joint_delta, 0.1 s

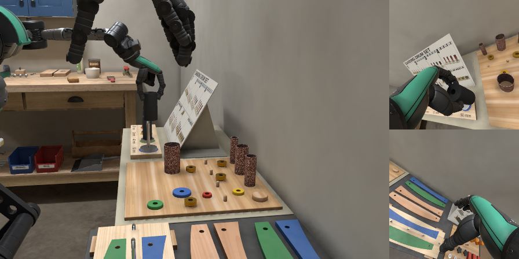R joints 108 88 -66 113 -91 91 -155, 417 -384 414, 0 0 -100, 100 0 0, 96, tips 15 -12 123, 21 106 124, 4 106 125, -13 107 122, -28 104 102. L joints 59 93 -52 126 59 -73 64, 442 393 220, 0 1 -100, -90 -44 0, 38, tips 15 -17 125, 24 -70 126, 6 -70 125, -10 -43 56, -22 -42 51. Torso joints 288. Base. Camera 439 -808 445, 12 95 -27, 99 -12 1

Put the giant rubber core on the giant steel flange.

R500500500500499500500500t500500500 L491577488458561591421486t501482497i499510498m500508498r500500500l500500500 B500500500
